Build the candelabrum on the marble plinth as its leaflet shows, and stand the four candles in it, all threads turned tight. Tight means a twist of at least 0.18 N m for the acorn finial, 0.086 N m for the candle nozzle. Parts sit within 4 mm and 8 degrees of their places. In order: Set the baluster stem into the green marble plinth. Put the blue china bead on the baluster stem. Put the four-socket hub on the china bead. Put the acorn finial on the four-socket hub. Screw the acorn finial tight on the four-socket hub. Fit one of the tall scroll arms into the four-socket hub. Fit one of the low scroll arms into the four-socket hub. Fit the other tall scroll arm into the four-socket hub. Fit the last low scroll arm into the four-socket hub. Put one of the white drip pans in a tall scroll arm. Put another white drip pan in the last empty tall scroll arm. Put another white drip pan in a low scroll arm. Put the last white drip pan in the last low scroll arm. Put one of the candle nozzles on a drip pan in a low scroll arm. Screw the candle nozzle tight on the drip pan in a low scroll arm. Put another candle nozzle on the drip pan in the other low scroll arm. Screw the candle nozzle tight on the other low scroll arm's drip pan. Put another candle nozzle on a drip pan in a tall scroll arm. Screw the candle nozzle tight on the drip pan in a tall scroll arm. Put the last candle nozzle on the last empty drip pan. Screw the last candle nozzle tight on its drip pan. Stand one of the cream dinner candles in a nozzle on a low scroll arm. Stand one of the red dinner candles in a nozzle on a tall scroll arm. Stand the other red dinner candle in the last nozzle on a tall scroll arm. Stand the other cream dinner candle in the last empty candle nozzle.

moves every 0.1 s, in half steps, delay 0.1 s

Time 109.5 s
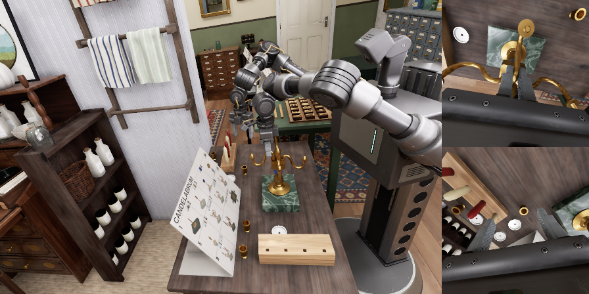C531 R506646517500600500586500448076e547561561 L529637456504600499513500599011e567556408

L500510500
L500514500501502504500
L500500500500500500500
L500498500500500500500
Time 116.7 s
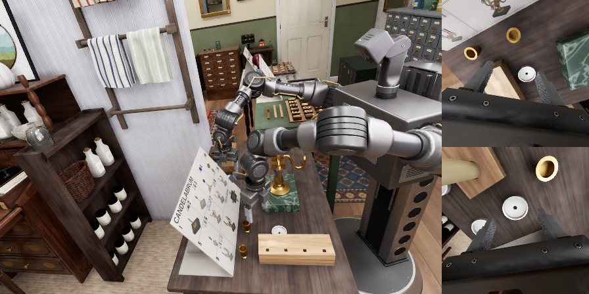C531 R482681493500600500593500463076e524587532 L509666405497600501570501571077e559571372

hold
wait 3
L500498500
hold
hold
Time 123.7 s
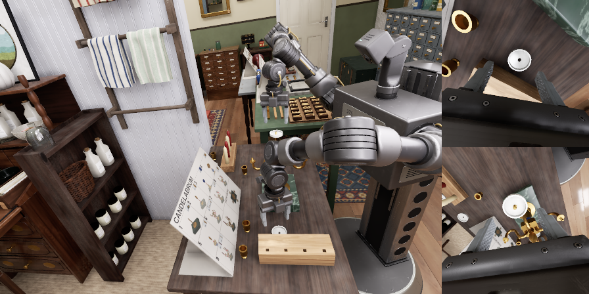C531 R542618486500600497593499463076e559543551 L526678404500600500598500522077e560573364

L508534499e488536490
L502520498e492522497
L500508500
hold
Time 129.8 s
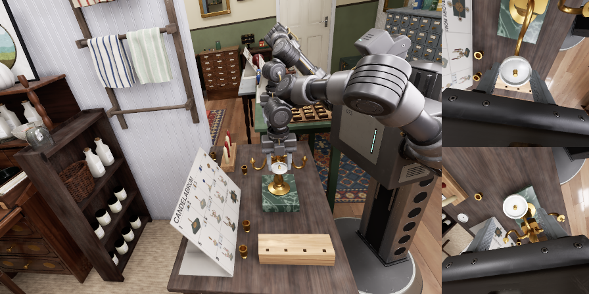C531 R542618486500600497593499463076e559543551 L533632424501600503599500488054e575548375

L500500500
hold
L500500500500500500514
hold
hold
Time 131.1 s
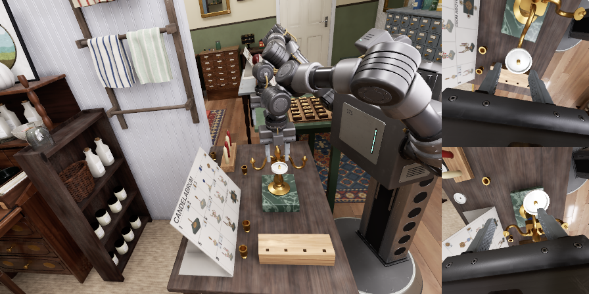C531 R528618488497600495600503498076e556544549 L531620422500600503600500497049e579543377

R404570511500414512500e460536495 L414518468498422498500
R407576509501414514500e458540494 L424536472498420498500
R411578510501416514500e452550495 L439554477498420500500e457548514
R413578510503416517500e447560498 L457566480498424500500e461546501
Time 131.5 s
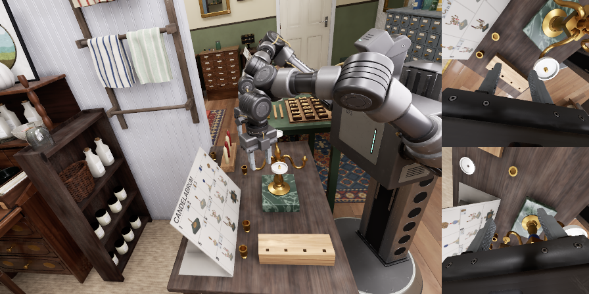C531 R509631490494600492584510554076e549551547 L515622416501600503589498546049e572549384

R411582510503416517500e445574502 L468572486498432500500
R411584510505416517500e450572497 L479564492498446500500
R411586508505416517500e452574493 L487548495498460500500
R413584508507416518500e457572490 L492526497498476502500
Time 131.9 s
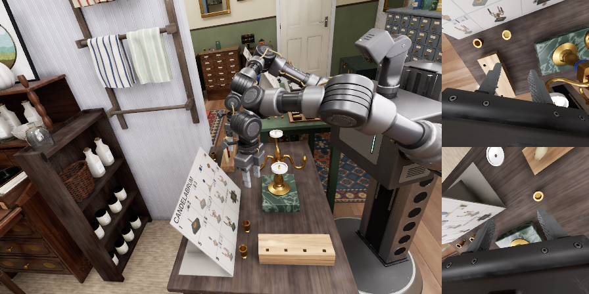C531 R492647492489599490539514591076e538564546 L508635413501600502558498582049e564559383

R415584511507416518500e457576488 L498510498500490502500
R413582508509416520500e460578484
R413584508509416520500e465576479
R419580507509424520500e469574478
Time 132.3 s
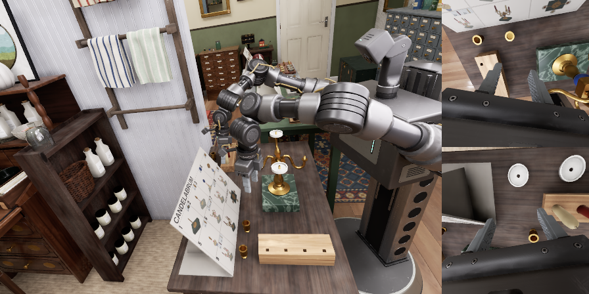C531 R475664494485598487481510598076e530578543 L507639412500600502548499588049e563561382

R432574506507436516500e474568475
R451564501506456513500e478562478 L502500500
R471554495503478507500e485554483
R487536494e492532490
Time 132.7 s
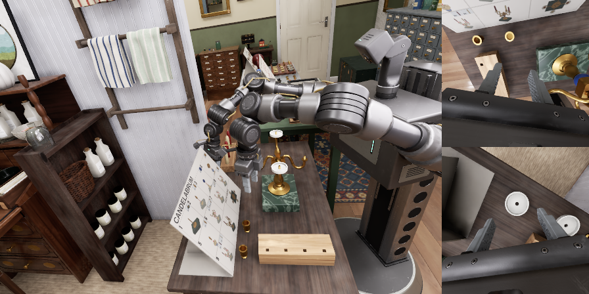C531 R461679495481597484440501580076e524592538 L507639413500600501549499587049e563562382

R494518497500500502500e496516497
hold
hold
hold
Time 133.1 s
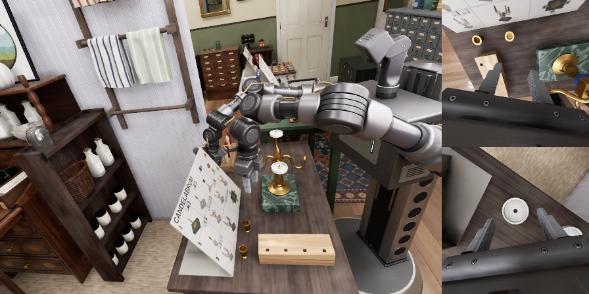C531 R459684494480597484438500578076e523596537 L507639413500600502549499587049e563562382

R499510496
R497522493
R495532493
R493536495
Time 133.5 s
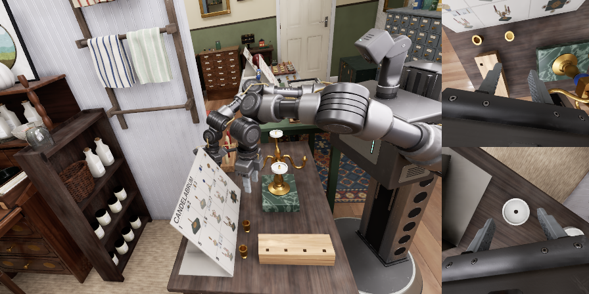C531 R459686494480597484438500578076e523598536 L507639413500600502549499587049e563562382

R493534495
R495528495500500500468
R496514497
hold
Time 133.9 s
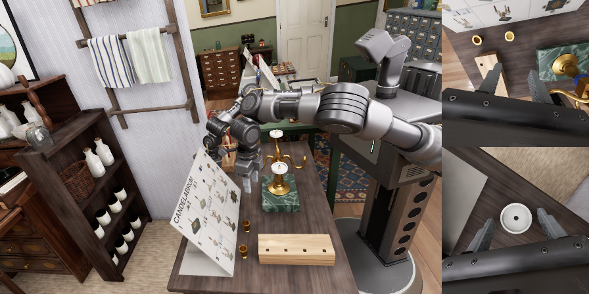C531 R457692493480597484438500578072e522602534 L507639413500600501549499587049e563562382

hold
hold
hold
R500496500
R500480500
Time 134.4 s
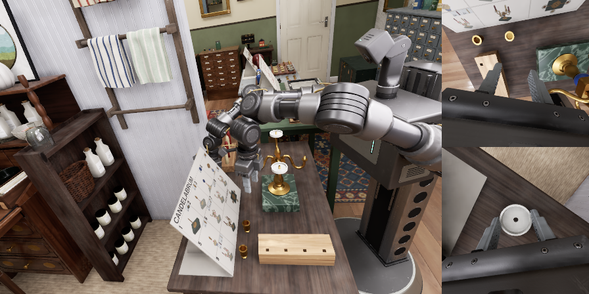C531 R457693492480597484438500578054e522603533 L507639413500600502549499587049e563562382

R500458502500498500500
R500428512502490500500
R500404522504478499500
R502386533508466499500
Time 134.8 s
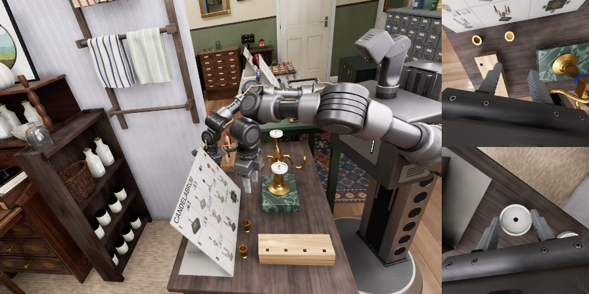C531 R457683494480597484435500576054e522598534 L507639412500600502549498587049e563562382

R510380536509458498500e518426501
R532380522511452498500e525422509
R560386505509446496500e529424518
R586400485509444496500e534428525
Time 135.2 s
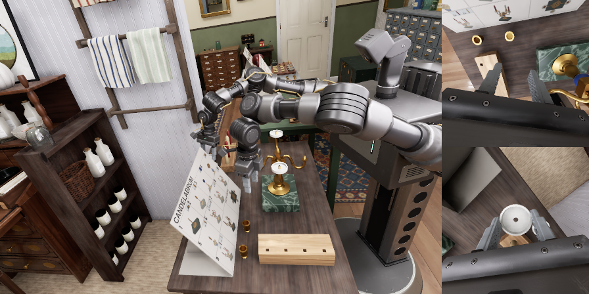C531 R461660499486598485415496553054e526583536 L507639413500600502549498587049e563562382

R600412474507446495500
R609422463507448497500
R612428458507450495500e542430514
R614436454505452495500e539436507
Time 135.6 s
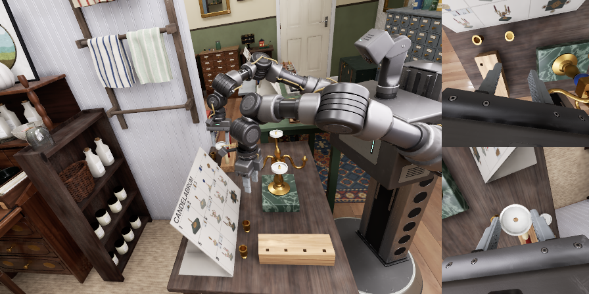C531 R480642494493599486402496519054e534569542 L507639413500600502549498587049e563562382

R615438452503452494500
R615444452501452494500
R617444451501452496500
R617446449501454496500
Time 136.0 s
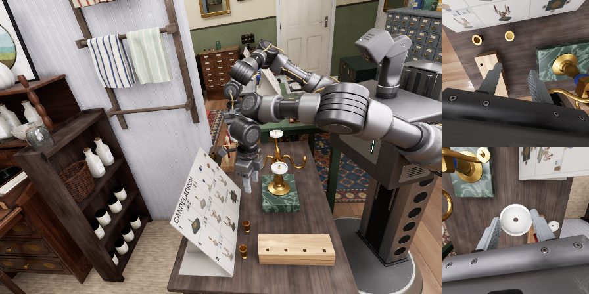C531 R503630485500599487401498485054e541557544 L507639413500600502549498587049e563562382

R620448447501454496500
R620450445499452494500
R618454445499450494500e530462481
R620458445497448493500e529464477
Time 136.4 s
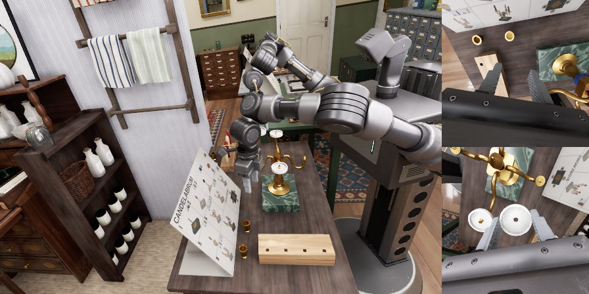C531 R526620475506599488411500455054e548549542 L507639412500600502549498587049e563562382

R623462441495446493500
R623478437493442493500
R616500436493438493500e487502459
R581544446493442493500
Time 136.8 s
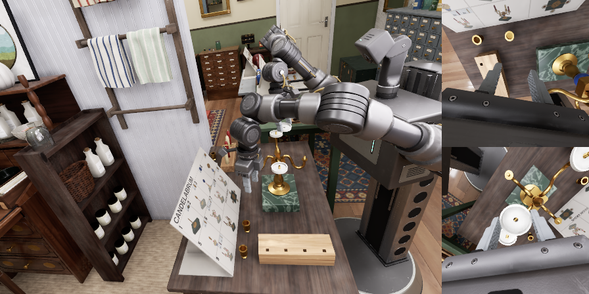C531 R550614464514598489434501425054e552543537 L507639413500600501549499587049e563562382

R543580457493450493500
R516592470493464495500
R506578481494478497500
R503558492496490497500
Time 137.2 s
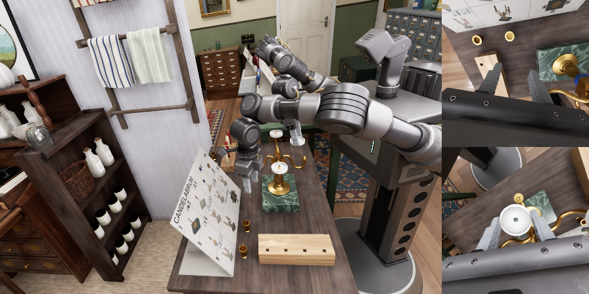C531 R558628456520597491460500408054e544550528 L507639412500600502549498587049e563562382

R505542497
R502524500
hold
hold
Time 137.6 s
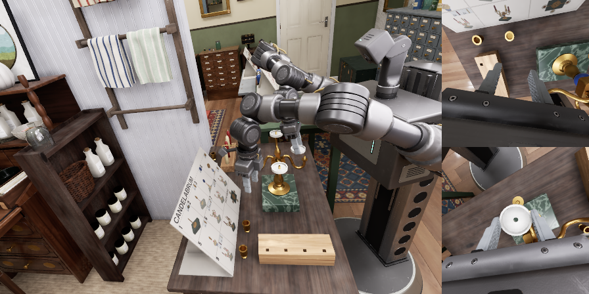C531 R559635456522597491463499407054e540555526 L507639413500600502549499587049e563562382

hold
R514500488
R524502478500500502500
R529506473
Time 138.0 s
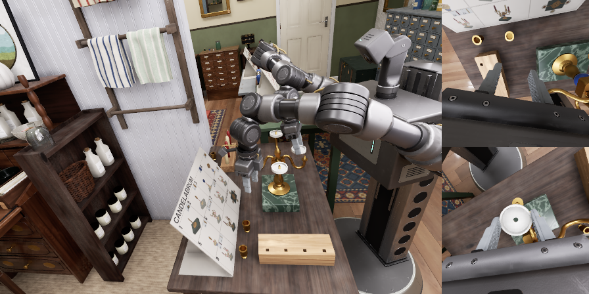C531 R560635455522597491463499407054e540555525 L507639413500600501549499587049e563562382

R524508478
R516514489
R507520497
R500522500e493508493
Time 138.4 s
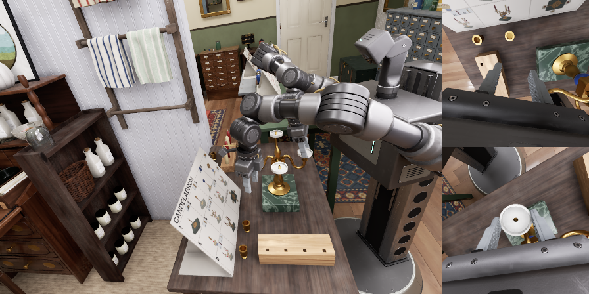C531 R564638451521597491463499407054e539555520 L507639412500600502549499587049e563562382

R498522500e495506493
R500522500
R500522500
R500514500
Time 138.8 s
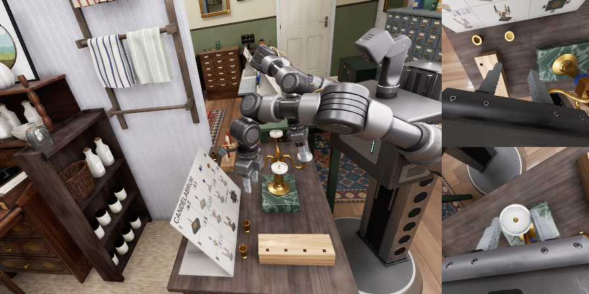C531 R564642451521597491463499407054e538557519 L507639412500600502549499587049e563562382

hold
R500500500
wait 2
R500500500500500500514
hold
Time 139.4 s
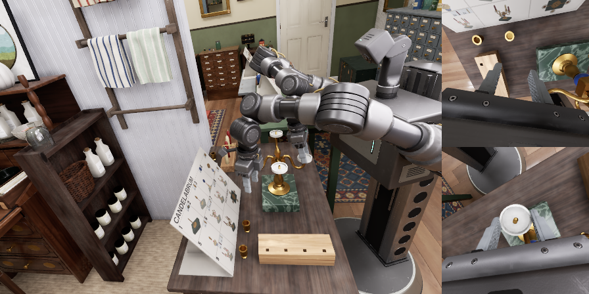C531 R564644451521597491463499407054e537558518 L507639412500600502549499587049e563562382

hold
hold
R498488502
R493470503
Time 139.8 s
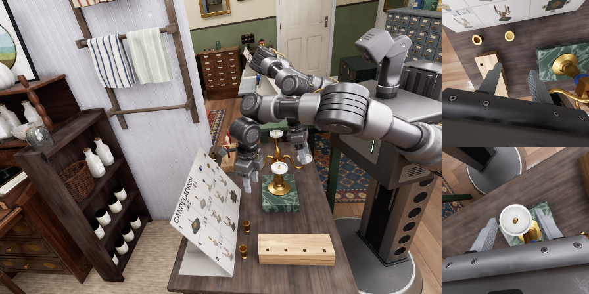C531 R564644451521597491463499407068e537558518 L507639412500600502549499587049e563562382

R488448508500500500508
R481432515500502500500
R466424530502510500500
R449430556506522499500
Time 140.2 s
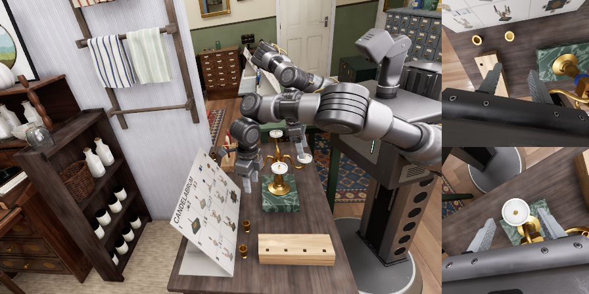C531 R562635452521597490463499407076e540554523 L507639412500600502549498587049e563562382

R433438577508530499500
R425444588510534500500e539474574
R419456595510540500500e538480568
R419476599512544502500e536484560
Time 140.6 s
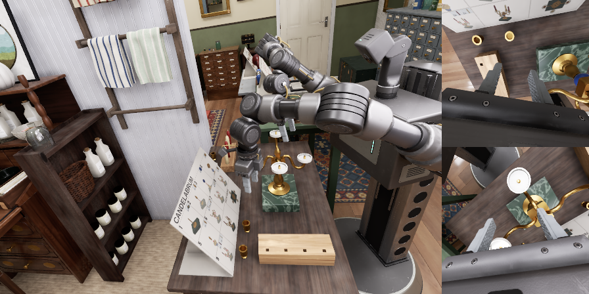C531 R549621466520598491447503416076e547549537 L507639413500600502549499587049e563562382

R417506598512546502500e527492552
R419534595512546502500e510508547
R424562590510546500500e490530545
R430582583510546502500
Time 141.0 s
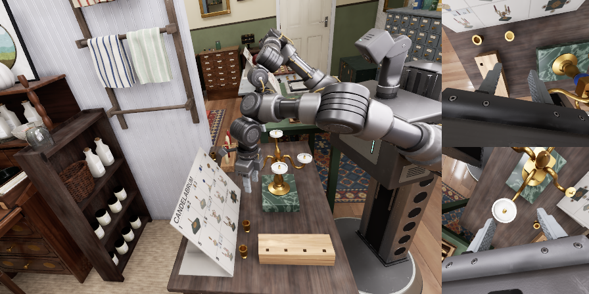C531 R535620482517598492426507433076e552548548 L507639412500600502549499587049e563562382

R435596575510544502500
R441602568510540502500
R445606565510538502500
R448608562508538503500
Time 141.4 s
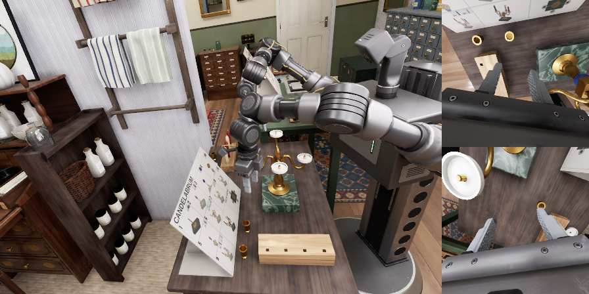C531 R522636498515599493409511459076e546558556 L507639413500600502549499587049e563562382

R451604558508538503500
R455594555506534503500
R463576544506528503500
R474556532504520503500
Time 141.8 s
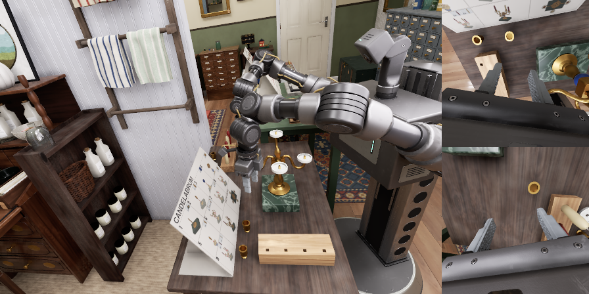C531 R511656510512599495402511484076e540571561 L507639413500600502549499587049e563562382

R485532517
R495514507500504500500
hold
hold
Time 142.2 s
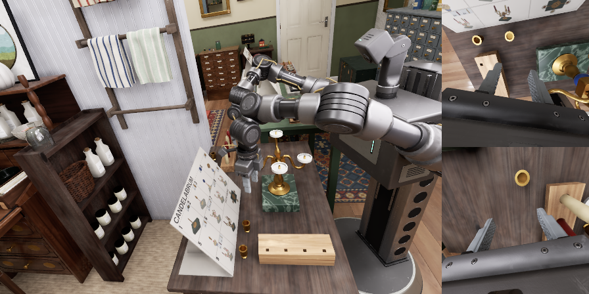C531 R507666516511599495401511496076e539576563 L507639413500600502549499587049e563562382

hold
R500494500 L500496500
R500482500e500484500 L500482500e500484502
R500464500e500466500 L500464500e500466502
R500450498e500452500 L500448500e502452502
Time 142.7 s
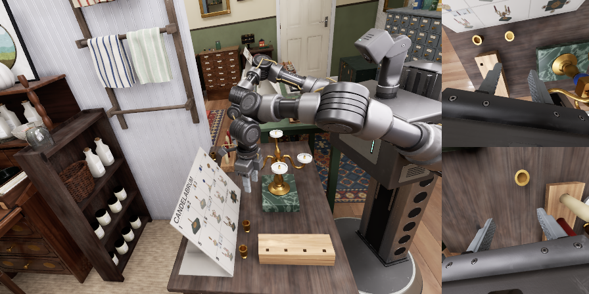C531 R507665516511599495401511497076e539575563 L507638413500600501549498587049e563561382

R502444498e502450500 L502444500e504448503
R500448500e500452500 L502450500e502452502
R500454500e500454500 L500454500e500454500
R500456500e500454500 L500454500e500454500
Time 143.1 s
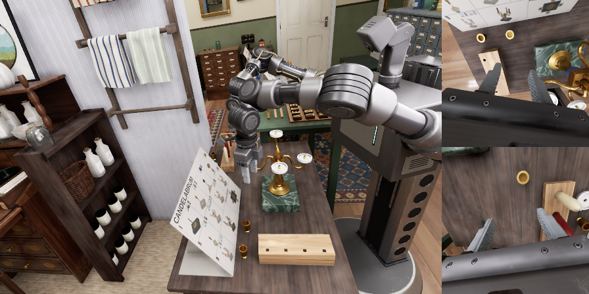C531 R507655516511599495401511497076e539566563 L507627413500600502549499587049e563551383

R500460500e498458500 L498460500e498458498
R500474500e496468499 L500474498e497468495
Re498486502
R500500500
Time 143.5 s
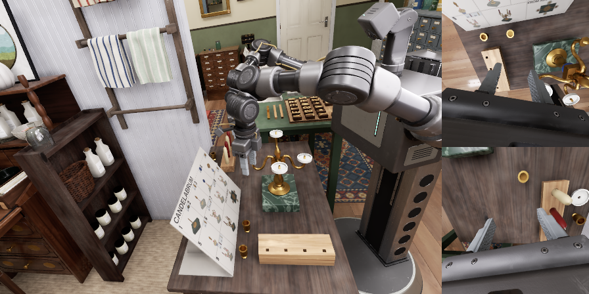C531 R507647516511599495401511497076e539557563 L507620413500600501549499587049e563543382

hold
hold
hold
L502498500 B500500501
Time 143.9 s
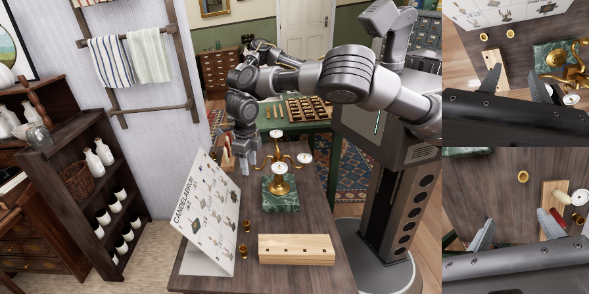C531 R506647516511599495401511497076e539557563 L507620412500600502549498587049e563542382

B500500511
B500500529
R501500496 L501500496 B500500545
B500500549
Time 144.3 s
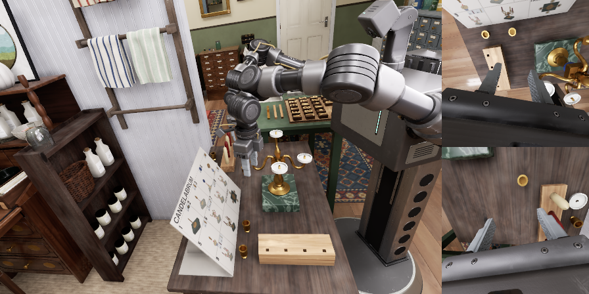C531 R505647514511599495401511495076e535557559 L508620411500600501547499588049e565542379

B500500540
R500498500 B500500521
R499500506500500502500
R500502510 L498498510
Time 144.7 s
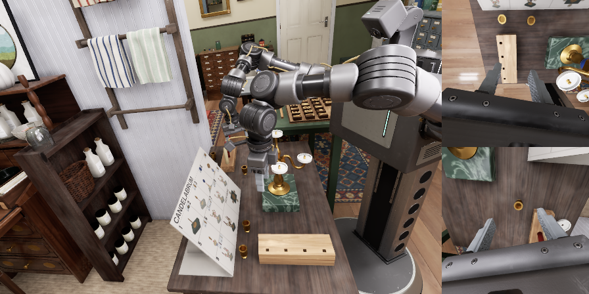C531 R500647494511599497402511482076e524557546 L515620391500600502535498594049e575542370

hold
R500498498
hold
hold
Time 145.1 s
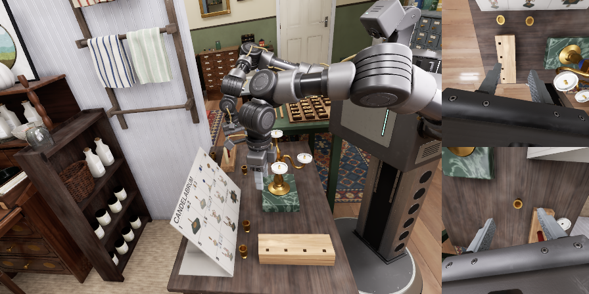C531 R500647496511599497402510482076e525557547 L515620393500600501536499593049e575542371

hold
hold
hold
hold
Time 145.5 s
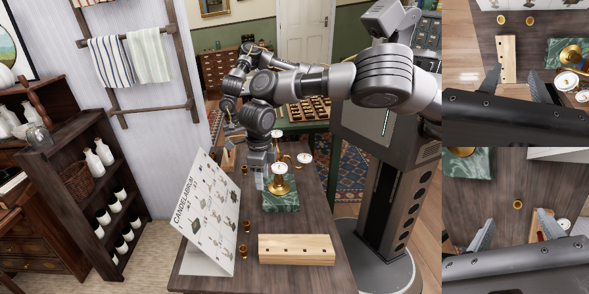C531 R500647496511599497402510482076e525557547 L515620393500600501536499593049e575542371

R485508505502510500500
R465520514504522501500
R437536523504538503500
R417546529506550503500
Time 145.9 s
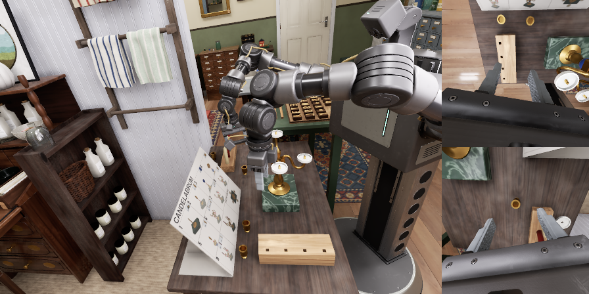C531 R498648496510599497401510487076e524558546 L515620393500600502536499593049e575542371

R402554537507558505500
R395558540507564505500
R392562545507568507500e472568466
R396564554505572507500e472576464
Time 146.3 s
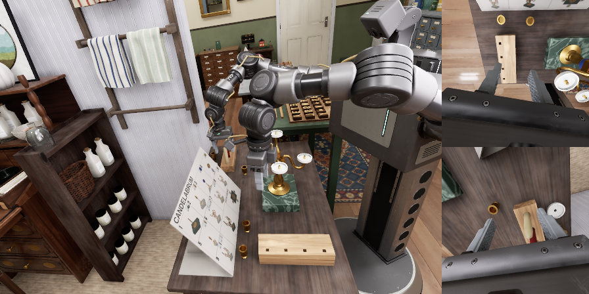C531 R481657502508600498403508521076e519567541 L515620393500600502536499593049e575542371

R412562571505574507500
R429558585505572507500
R458552584505560507500
R483546572503546507500
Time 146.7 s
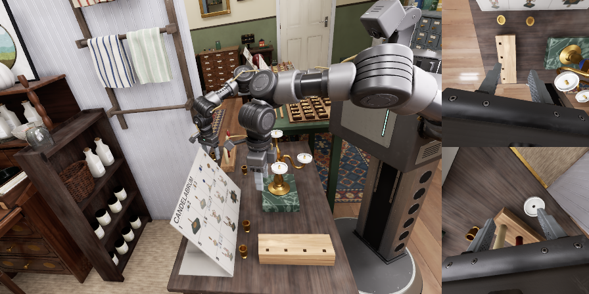C531 R461671516503600499428503570076e515581535 L515620393500600502536499593049e575542371

R498542546501526504500
R500538520
R500524502
hold
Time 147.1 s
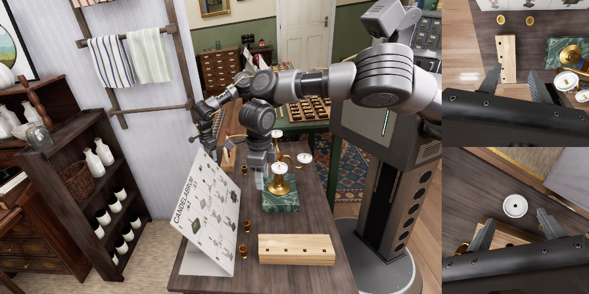C531 R458680527500600500445500583076e515588539 L515619393500600501536499593049e575542371

hold
hold
hold
R500500500
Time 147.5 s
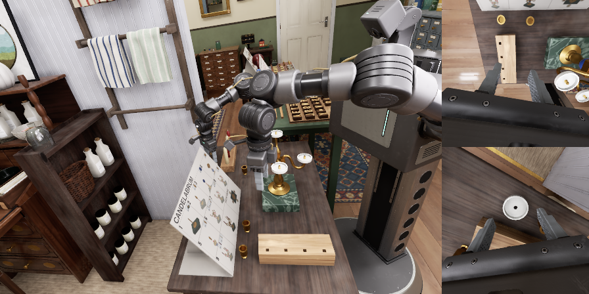C531 R458681526500600500445500583076e515589539 L515620393500600502536499593049e575542371

R500502500500502500500
R500514500
R500526500e499528496
R500540500
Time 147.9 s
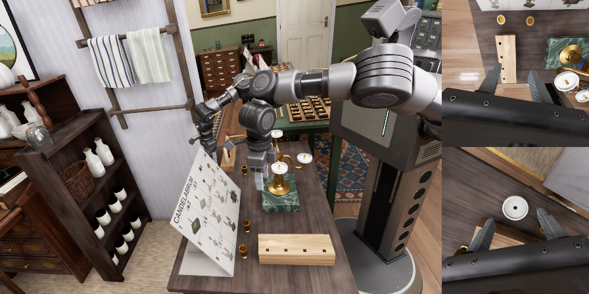C531 R458682526500600500445500584076e515590539 L515620393500600502536499593049e575542371

R500546500
R500546500
R500538498500500500468
R500522500
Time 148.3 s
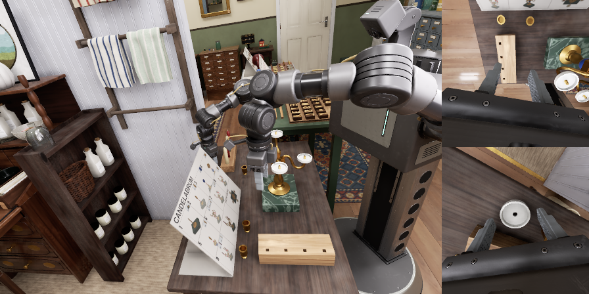C531 R458691526500600500445500584076e515597537 L515620393500600502536499593049e575542371

R500508500
hold
hold
hold
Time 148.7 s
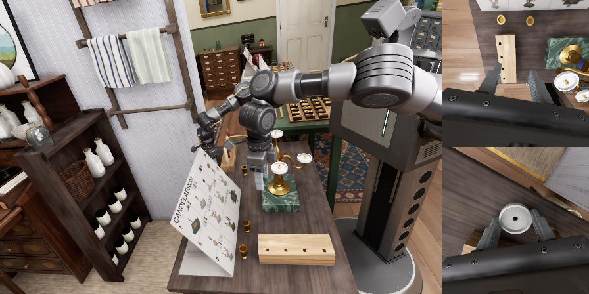C531 R458694526500600500445500584054e514599535 L515620393500600502536499593049e575542371

R500496500
R500480500
R500458498500498500500
R501432486500488500500
R502412470500474500500
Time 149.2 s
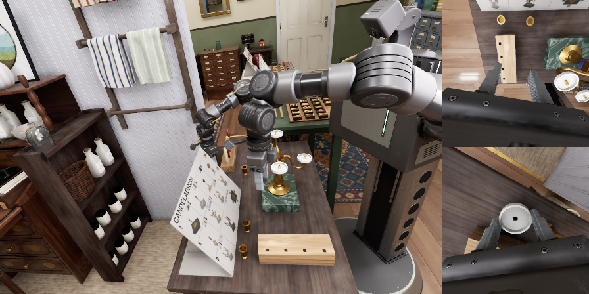C531 R458688526500600500445500583054e515596537 L515620393500600502536499593049e575542371

R501396451500458500500
R503390440500448498500
R513390431500442498500
R524396427498440498500
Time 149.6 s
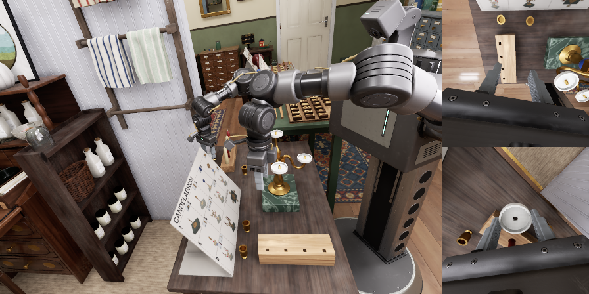C531 R458668516500600500422500563054e515583535 L515620393500600501536499593049e575542371

R541404422498438498500
R556414419498438498500
R568428417498438498500
R579438415498438498500
